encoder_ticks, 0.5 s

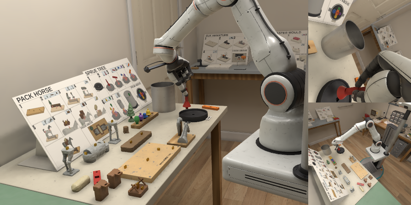R joints 12 26 98 -73 61 52, 622 -279 951, -30 -28 -91, 60 -80 5, 0, tips 21 53 176, 23 82 178, 9 64 89, -14 60 80, -31 59 72. Torso joints 497. Base. Camera -245 974 1341, 62 -73 -27, -77 -63 -8
2182,2342,3163,1214,2744,2643,0,21,53,176,23,82,178,9,64,89,-14,60,80,-31,59,72,497,0,0,2048

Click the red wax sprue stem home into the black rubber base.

2185,2408,3088,1197,2938,2691,0,25,74,168,26,61,170,9,64,89,-15,60,80,-30,59,73,497,0,0,2048
